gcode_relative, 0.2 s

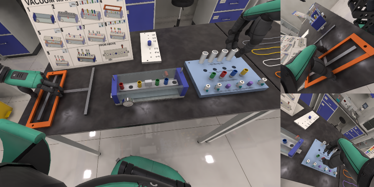R 509 -143 1014, 0 -1 -100, 94 33 -1, 23, tips 15 28 124, 23 66 125, 6 66 125, -10 40 66, -21 40 60. L 295 504 835, 7 -2 -100, -41 91 -4, 93, tips 15 8 124, 24 -99 125, 6 -100 125, -10 -40 59, -21 -40 53. Base. Head 17 46. Camera 153 23 1231, 52 21 -83, 29 -96 -5

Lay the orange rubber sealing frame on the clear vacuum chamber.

T1 G91 G1 X0.0 Y0.0 Z0.0 A0.0 B0.0 C0.0 S23.0
T2 G91 G1 X0.6 Y-0.2 Z4.5 A0.0 B0.0 C0.0 S76.8
T2 M100 (ring) 0.1 -1.0 -1.7
T2 M100 (little) 0.0 -0.3 -1.3
